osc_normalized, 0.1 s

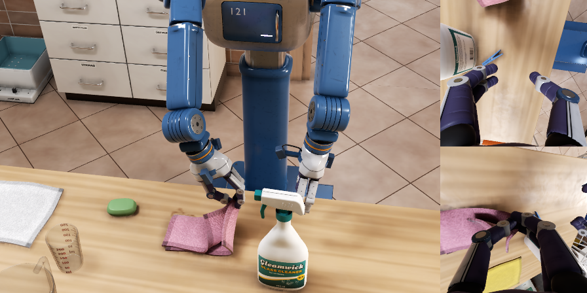R 625 21 93, -1 41 -91, -3 91 41, 0, tips 0 -4 146, 12 3 146, -12 11 147. L 611 173 116, 7 -20 -98, -100 -8 -5, 53, tips 0 36 145, 12 -35 147, -12 -35 146. Camera 1586 227 1113, -73 -17 -66, -19 98 -5

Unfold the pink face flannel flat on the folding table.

[0.000, 0.000, 0.000, 0.000, 0.000, 0.000, 1.00, 0.000, 0.000, 0.000, 0.000, 0.000, 0.000, 0.000, 0.000, 0.000, 0.000, 0.000, 0.000, 0.000, 0.000, 0.000, 0.14, 0.000, 0.000, 0.000, 0.000, 0.000, 0.000, 0.000, 0.000, 0.000]
